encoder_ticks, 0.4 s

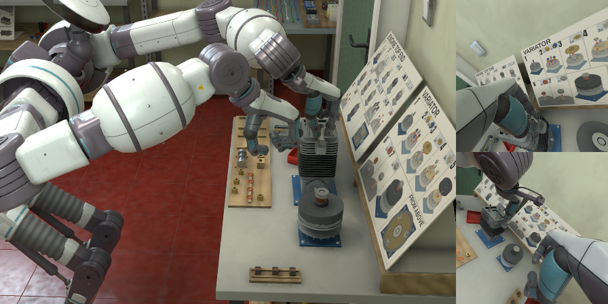R joints -15 105 72 102 99 -71 7, 719 -444 286, 0 0 -100, 94 34 0, 8, tips 24 38 133, 26 79 135, 8 54 93. L joints 142 -2 -92 69 66 -100 98, 849 -212 227, 6 1 -100, -86 -50 -5, 0, tips 19 -44 154, 27 -70 155, 9 -56 87. Torso joints 276. Base. Camera 686 -1513 896, -5 87 -49, 100 5 -1
1883,3244,2869,3203,3178,1243,2132,8,24,38,133,26,79,135,8,54,93,3667,2020,1007,2838,2797,915,3163,0,19,-44,154,27,-70,155,9,-56,87,276,0,0,2048

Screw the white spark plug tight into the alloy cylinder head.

1882,3245,2869,3202,3178,1243,2132,8,24,38,133,26,78,136,9,54,93,3667,2021,1006,2838,2796,916,3163,0,13,-54,152,32,-62,154,9,-56,87,276,0,0,2048
